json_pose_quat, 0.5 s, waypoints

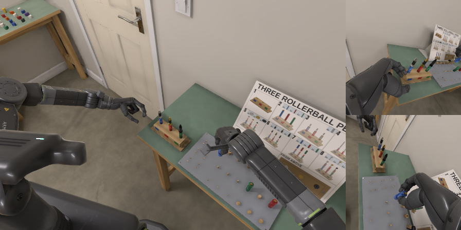R 432 -280 152, 0 0 -100, 92 39 0, 11, tips 15 34 124, 23 59 125, 6 60 125, -10 42 56, -22 42 51. L 536 90 82, -34 -75 -57, -91 42 -1, 29, tips 15 -25 125, 24 -69 126, 6 -69 126, -10 -40 66, -21 -39 59. Base. Camera 17 -259 868, 57 21 -79, 29 -96 -5
{"right": {"position": [0.432, -0.280, 0.152], "rotation": [0.002, -0.550, -0.835, 0.002], "gripper": 0.011, "thumb": [0.015, 0.034, 0.124], "index": [0.023, 0.059, 0.125], "middle": [0.006, 0.060, 0.125], "ring": [-0.010, 0.042, 0.056], "little": [-0.022, 0.042, 0.051]}, "left": {"position": [0.536, 0.090, 0.082], "rotation": [0.387, 0.476, -0.748, 0.252], "gripper": 0.029, "thumb": [0.015, -0.025, 0.125], "index": [0.024, -0.069, 0.126], "middle": [0.006, -0.069, 0.126], "ring": [-0.010, -0.040, 0.066], "little": [-0.021, -0.039, 0.059]}, "base": [0.000, 0.000, 0.000]}

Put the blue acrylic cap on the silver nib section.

{"right": {"position": [0.514, -0.108, 0.192], "rotation": [0.001, -0.551, -0.835, 0.000], "gripper": 0.000, "thumb": [0.016, 0.043, 0.121], "index": [0.023, 0.055, 0.124], "middle": [0.006, 0.055, 0.123], "little": [-0.022, 0.042, 0.050]}, "left": {"position": [0.535, 0.091, 0.081], "gripper": 0.030, "index": [0.023, -0.069, 0.126], "ring": [-0.010, -0.041, 0.066], "little": [-0.021, -0.040, 0.059]}}
